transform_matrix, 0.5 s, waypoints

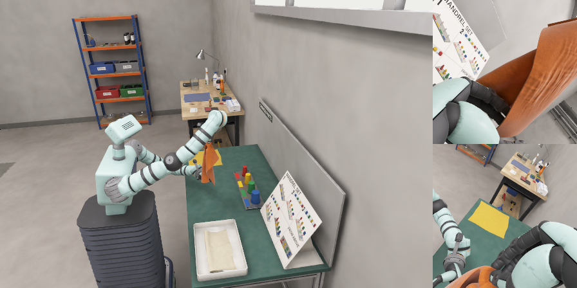R 539 -67 472, -24 4 -97, 17 99 0, 0, tips 13 35 102, 17 46 105, 4 47 104. L 486 -52 234, -40 -87 27, -91 42 0, 30, tips 13 -18 104, 18 -61 105, 3 -61 105. Base. Camera 453 -1402 1131, 8 89 -45, 99 -11 -4
right matrix: -0.955 0.167 -0.244 0.539 0.161 0.986 0.044 -0.067 0.248 0.003 -0.969 0.472; gripper: 0.000; thumb: 0.013 0.035 0.102; index: 0.017 0.046 0.105; middle: 0.004 0.047 0.104
left matrix: 0.114 -0.908 -0.403 0.486 0.249 0.418 -0.873 -0.052 0.962 -0.001 0.274 0.234; gripper: 0.030; thumb: 0.013 -0.018 0.104; index: 0.018 -0.061 0.105; middle: 0.003 -0.061 0.105
base: 0.000 0.000 0.000

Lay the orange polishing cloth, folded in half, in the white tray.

right thumb: 0.014 0.045 0.098; index: 0.017 0.037 0.101; middle: 0.004 0.044 0.103
left matrix: 0.114 -0.908 -0.403 0.486 0.250 0.418 -0.873 -0.052 0.962 -0.001 0.274 0.234; gripper: 0.021; thumb: 0.013 -0.022 0.104; index: 0.018 -0.057 0.105; middle: 0.003 -0.056 0.105
